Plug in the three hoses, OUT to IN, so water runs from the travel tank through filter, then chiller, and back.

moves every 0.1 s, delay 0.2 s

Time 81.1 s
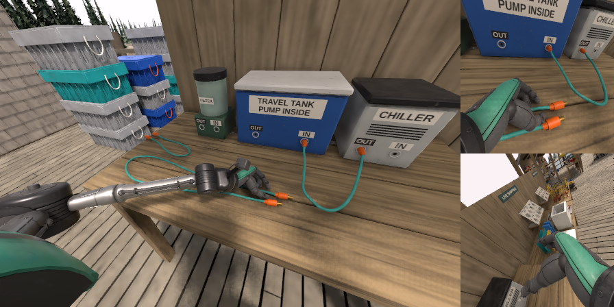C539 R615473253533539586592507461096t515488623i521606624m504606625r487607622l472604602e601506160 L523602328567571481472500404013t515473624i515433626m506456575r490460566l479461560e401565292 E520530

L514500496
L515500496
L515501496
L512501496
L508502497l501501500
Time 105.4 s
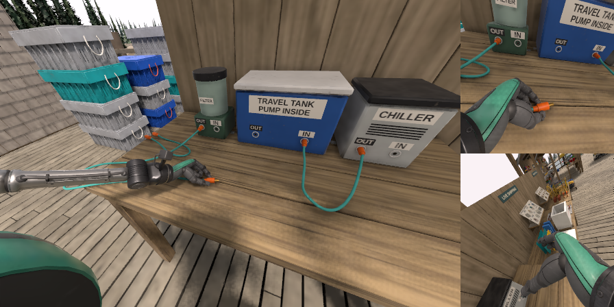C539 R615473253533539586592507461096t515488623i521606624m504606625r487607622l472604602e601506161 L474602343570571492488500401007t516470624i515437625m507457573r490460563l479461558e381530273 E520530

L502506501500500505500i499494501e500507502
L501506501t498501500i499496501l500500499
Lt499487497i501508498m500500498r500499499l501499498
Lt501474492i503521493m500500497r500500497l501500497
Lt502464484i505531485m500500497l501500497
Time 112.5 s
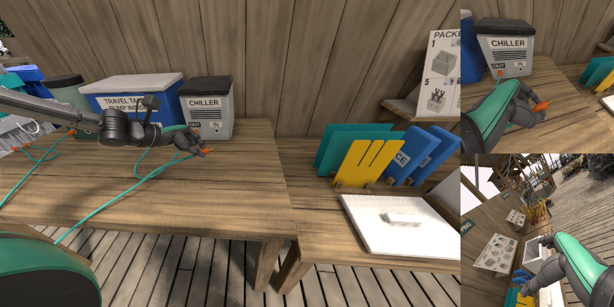C539 R615473253533539586592507461096t515488623i521606624m504606625r487607622l472604602e601506160 L474570343565575493489500401006t518468624i516439624m507454562r489457556l478458551e402484268 E520530

Le491508499
hold
Le495505499
Lt499483494i502515495
Le495505500
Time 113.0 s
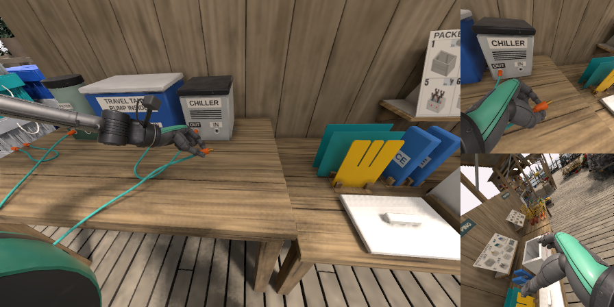C539 R615473253533539586592507461096t515488623i521606624m504606625r487607622l472604602e601506160 L474571343565575493489500401006t518468624i516439624m507454562r489457556l478458551e398488267 E520530

hold
Le496505500
hold
hold
hold
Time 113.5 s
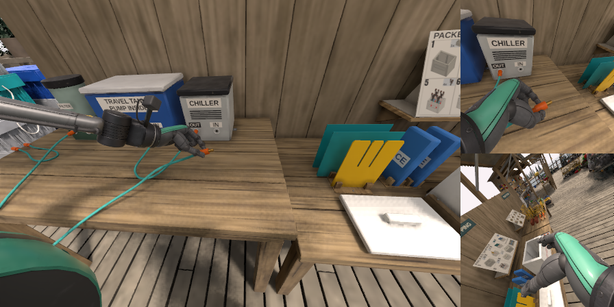C539 R615473253533539586592507461096t515488623i521606624m504606625r487607622l472604602e601506160 L474571343565575493489500401005t517467624i516439625m507454562r489457556l478458551e395490267 E520530

L501500502500498500500
L501502504500496500500
L501503509500492501500
L501505513499488501500
L502506517499484501500e507501513
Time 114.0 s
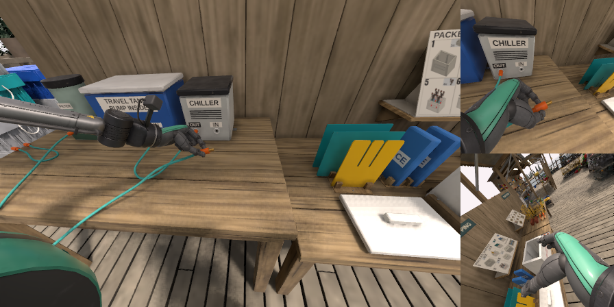C539 R615473253533539586592507461096t515488623i521606624m504606625r487607622l472604602e601506160 L474571344566575495492500400005t516467624i516439625m507454562r489457556l478458551e395491267 E520530

L503507520499481501500e504506517
L502508521499480501500t502482494i503518494e503510519
L502507521499480501500e503512521
L502507521499480501500t502483494i502516494e504515522
L503504522500480502500t502484495e506515523
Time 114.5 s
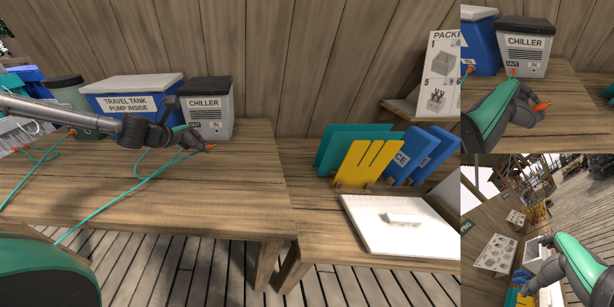C539 R615473253533539586592507461096t515488623i521606624m504606625r487607622l472604602e601506160 L475574353564576509516499401005t516467624i516439625m507454562r489457556l478458551e398492275 E520530

L503504521500481502500e509513524
L503501522500481501500e513510523
L502500522499480501500e518506523
L502502522499480501500e522507524
L504502522500480501500e524508525
